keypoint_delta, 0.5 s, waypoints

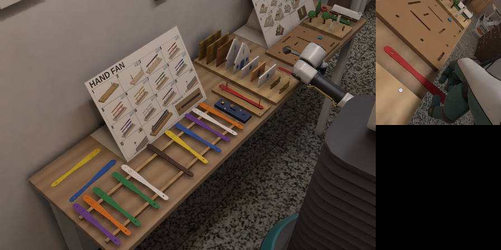R 482 1076 1306, 1 100 1, 51 -2 86, 14, tips 17 26 106, 17 67 107, 6 43 74, -10 40 66, -22 39 60. Base. Camera 1866, 0 72 70, 100 0 0

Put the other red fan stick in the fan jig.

R501506501496499504499500490t500500500i500501500m500500500r500500500l500500500
